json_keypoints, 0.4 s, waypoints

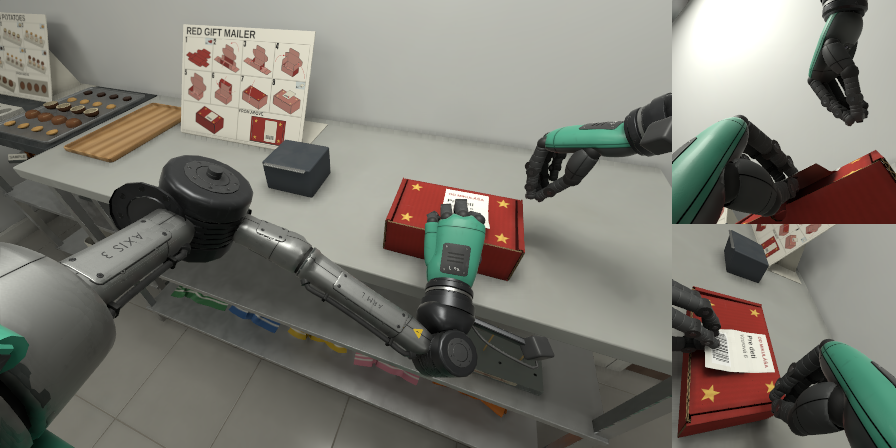R 602 -110 1011, 1 11 -99, 57 81 9, 0, tips 15 43 124, 22 52 126, 4 50 125, -13 51 121, -28 53 110. L 535 -12 977, 92 3 -38, -38 -9 -92, 0, tips 15 -39 124, 22 -50 125, 4 -52 125, -12 -48 122, -28 -49 110. Base. Head 22 38. Camera 123 31 1325, 66 29 -69, 37 -93 -4
{"right": {"points": [600.1, -122.6, 1130.8, 595.9, -118.0, 1010.5, 607.4, -101.8, 1012.4], "thumb": [14.7, 42.8, 123.6], "index": [21.9, 52.1, 125.6], "middle": [4.5, 50.1, 125.4], "ring": [-12.7, 51.1, 121.3], "little": [-27.9, 52.9, 109.6]}, "left": {"points": [424.4, -16.2, 1022.5, 531.6, -13.3, 967.8, 539.1, -11.5, 986.2], "thumb": [15.5, -39.1, 123.8], "index": [21.5, -49.7, 125.0], "middle": [4.0, -51.9, 124.7], "ring": [-12.4, -47.9, 121.5], "little": [-27.9, -49.2, 109.7]}, "base": [0.0, 0.0, 0.000], "head": [0.383, 0.664]}

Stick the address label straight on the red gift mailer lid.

{"right": {"points": [614.3, -47.7, 1111.2, 609.8, -43.4, 990.9, 621.1, -27.1, 992.8], "thumb": [15.6, 46.6, 122.4], "index": [20.9, 49.8, 124.8], "middle": [4.5, 49.5, 125.1], "ring": [-12.7, 51.2, 121.3], "little": [-27.8, 53.3, 109.6]}, "left": {"points": [424.9, -15.2, 1022.3, 532.1, -12.4, 967.5, 539.6, -10.6, 986.0], "thumb": [16.6, -46.1, 121.8], "index": [20.3, -41.7, 121.0], "middle": [4.1, -49.2, 122.6], "ring": [-12.3, -46.0, 120.6], "little": [-27.9, -49.1, 109.7]}, "head": [0.382, 0.665]}
